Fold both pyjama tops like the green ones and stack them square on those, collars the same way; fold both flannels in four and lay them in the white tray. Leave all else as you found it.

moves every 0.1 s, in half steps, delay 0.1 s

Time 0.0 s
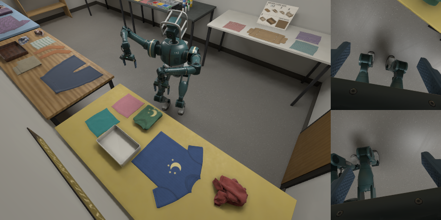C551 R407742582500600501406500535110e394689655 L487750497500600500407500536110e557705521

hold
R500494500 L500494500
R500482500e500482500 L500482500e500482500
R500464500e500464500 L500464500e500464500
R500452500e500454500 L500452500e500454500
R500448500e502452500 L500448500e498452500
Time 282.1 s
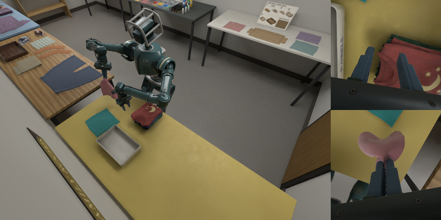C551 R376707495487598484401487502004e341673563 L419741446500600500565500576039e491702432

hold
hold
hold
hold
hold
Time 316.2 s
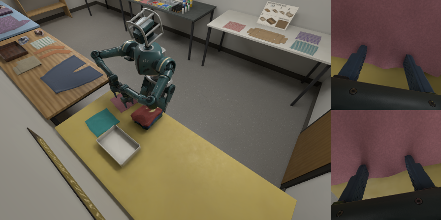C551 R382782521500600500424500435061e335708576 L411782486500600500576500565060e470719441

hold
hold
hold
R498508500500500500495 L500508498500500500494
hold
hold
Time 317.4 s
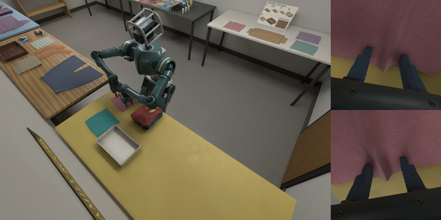C551 R381782521500600500424500435045e335708576 L411782486500600499576501565045e470719441

hold
L500508498500500500500
hold
R498506500500500500494 L500508498500500500495
hold
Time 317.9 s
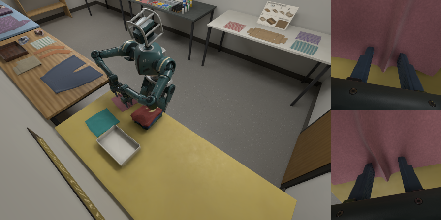C551 R382782521500600500424500435037e335708576 L411782486500600500576500565036e470719441

R498508500
L500506500
R498508500500500500495 L500506500500500500494
L500508500
R500506502
hold
R498508500502500500494 L502508498500498500494
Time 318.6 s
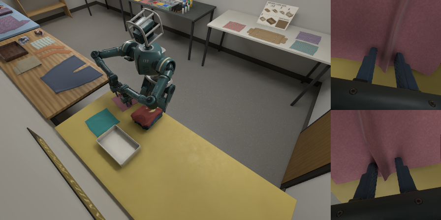C551 R381782521500600499424500434030e335708577 L410782486500600500576500565029e470719441

hold
hold
L500506498
R500508502500500502494 L500508498500500498494
hold
hold
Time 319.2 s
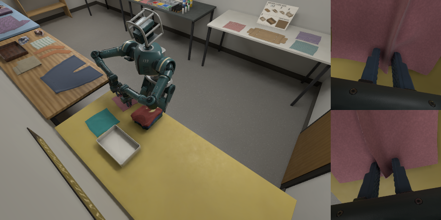C551 R381782520500600500424500435021e335708576 L410782486500600500576500566020e470720441

hold
R500506502500500500493 L502506500500500500494
hold
R498508502 L500508498
hold
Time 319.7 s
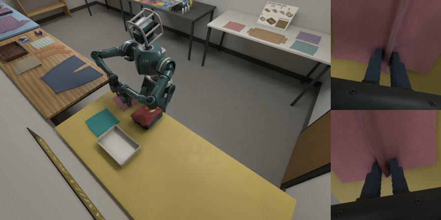C551 R382782520500600499425499434017e335708576 L410782486500600500576500565015e470720441

R498508502502500500492 L502508498500500500492
R498508502502500500492 L502508498500500500492
R498508502502500500493
R498508502502500500493
R498506502502500500494
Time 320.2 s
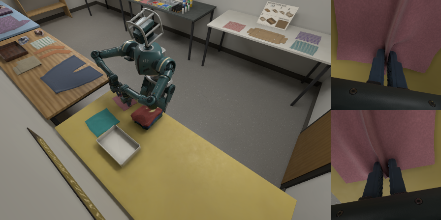C551 R382782520500600499424500434012e335708576 L410782486499600500576501565007e470720441

R498508502502500500494
R498508502500500500495
hold
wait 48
R494500501 L499502496
R492492497 L499494494498498498500
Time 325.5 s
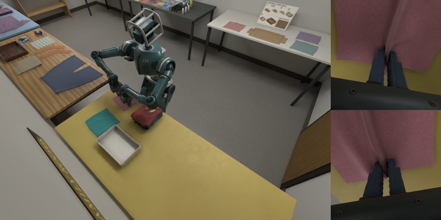C551 R382782520500600499424500434010e335708577 L410782486499600500576501565007e470720441

R489480491504498501500 L497482492497496496500
R486470490 L494470489
R484468486502496502500 L492468487500496498500
R482470484 L490470485
R482472484498496502500 L490472483496496501500
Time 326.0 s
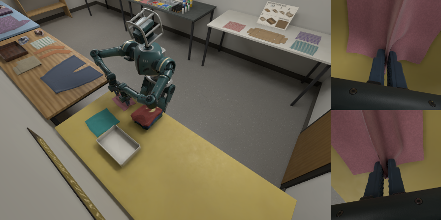C551 R379776517500600500426500433009e335705576 L409776484501600500574500567007e469717441

R481472482497496505500 L490474483494494503500
R479472481497496505500 L487474482494494503500
R479474479497496505500 L487474480494496503500
R477476477497496506500 L487474480495496505500
R477476477497496506500 L487476478495496505500
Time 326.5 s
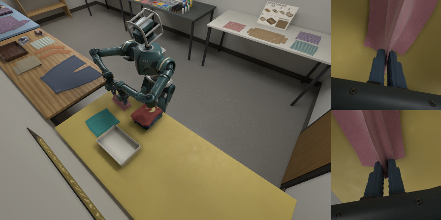C551 R374769512497600497429496430009e335701576 L405769480498600496571505570007e468713440

R477478477497496505500 L485478476494494503500
R477480477495496505500 L485480476494494503500
R474482473495498507500e501484490 L483482476495496505500
R474482471495498507500 L482482474495496505500
R472484470495496507500 L480484470493496505500
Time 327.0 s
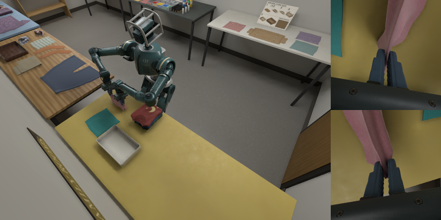C551 R368763505493599492432489428009e335698574 L400763474494599492568511572006e468709440

R467484466495496507500 L478484469493496505500
R467484466495496507500 L478486469493494505500
R472488472493496507500 L480488472493494505500
R479494481493496507500 L487492482493496507500
R489500491493498509500 L495498491493498507500
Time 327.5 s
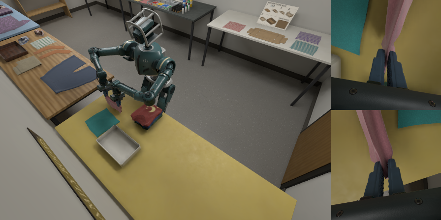C551 R361760496488598486435482426009e335697571 L395760467489598486564518574006e467707440

R501512506493500509500 L506512503491498507500
R511526519493500509500 L514526514491498507500
R513532522491500509500 L519532520489500508500e504506499
R515530524489502510500 L521530519489500508500e506510499
R515528524489502510500 L521526521489500510500e504516501
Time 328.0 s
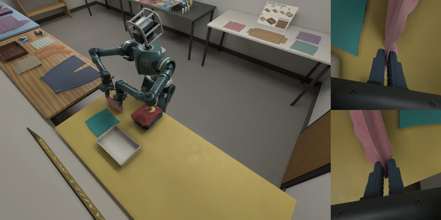C551 R363765499481596479438471427009e335699574 L397765470482596478562529573006e468708439

R515528524489500512500 L521526521489498510500e502516502
R515528524489500512500 L521526519487498510500
R515526524489502512500 L521526519487500510500
R515526524491502509500 L521526521489500508500
R515528524491500509500 L521526521489500508500
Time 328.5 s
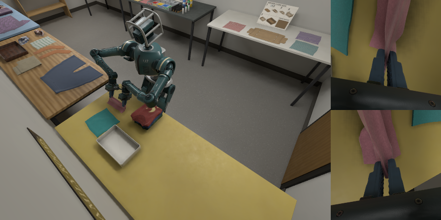C551 R368772505473591469441458431009e335704577 L402772476473591468559542569006e468712440

R515528524491500509500 L521524521489500508500
R516526526491502509500e504520499 L521526521491498507500
R516526526493502509500 L521524521491498507500
R515524524493502507500 L521524521493500505500
R513520522495502507500 L519518518492500503500
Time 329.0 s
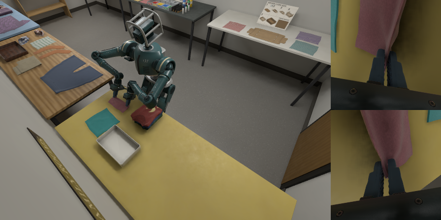C551 R373778511467586461444449435009e335710578 L407778482467586461555551566006e467718442

R508514517 L514512512494500503500
R503508510498500502500 L509508507
hold
hold
hold
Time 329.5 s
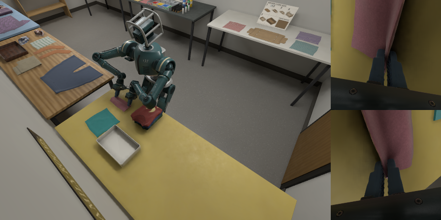C551 R376780513465584458446445436008e336713578 L409781485465584458555554564007e465721444

R494496499504502499500 L499492494
R491486495 L495482491502498498500
R486476490504502499500 L492472485
R484470486506502497500 L487466482504500497500
R481466482506502497500 L485464480504500497500
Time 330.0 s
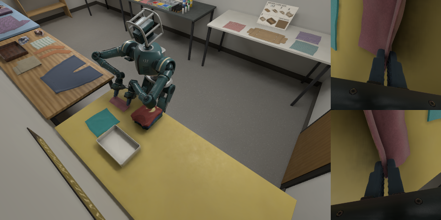C551 R374776512466585460445447435008e335711578 L408776483466585459555553565006e466719443

R479466481506502497500 L485466478503500495500
R479466481506502497500 L483468476
R479468479506500497500 L480466474502500498500
R477468477504500497500 L480468474504500497500e503470494
R474468475504502497500 L480470472503500495500
